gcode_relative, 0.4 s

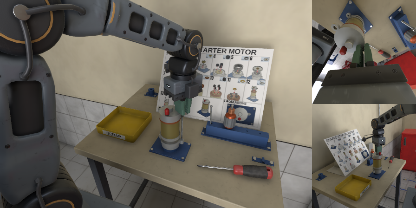R 405 -186 168, 0 0 -100, 77 -64 0, 7. Base. Camera -63 -289 471, 80 32 -51, 34 -94 -6

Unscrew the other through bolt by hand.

G91 G1 X-0.4 Y0.6 Z0.1 A0.1 B0.0 C51.4 S0.3
